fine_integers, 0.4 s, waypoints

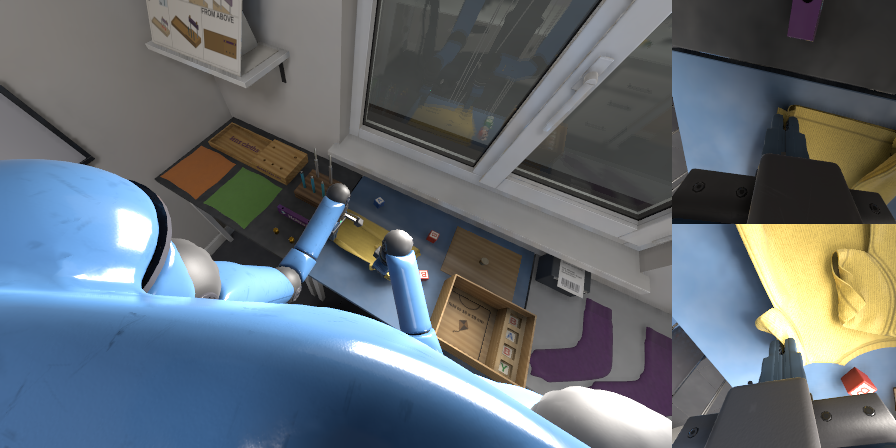R 370 -54 71, 0 0 -100, 90 -43 0, 4. L 451 162 36, -19 4 -98, 96 -22 -20, 4. Base. Camera 92 21 838, 45 16 -88, 33 -94 0
36998,-5380,7117,26510,16819,-2,424,45089,16247,3620,-23312,-18597,1926,417,0,0,0

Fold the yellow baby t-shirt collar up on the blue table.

40531,-6299,8132,24915,19061,-16,604,46394,15866,4040,-22734,-18148,2547,405,-2,-10,-1
